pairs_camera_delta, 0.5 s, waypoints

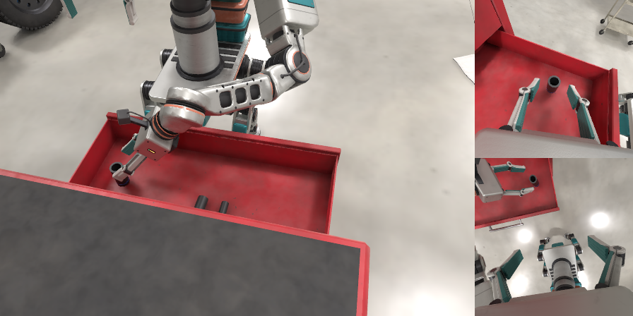R -309 -321 870, 5 61 79, -97 -17 19, 144. L -275 9 921, -65 42 63, 8 -79 61, 68. Camera 1527, -5 -61 -79

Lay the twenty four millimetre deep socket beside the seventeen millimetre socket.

R: position x=+0 y=+0 z=+0 grip=+1 | L: position x=-19 y=+23 z=+32 rotation rx=+0.0 ry=-0.3 rz=-0.4 grip=-17
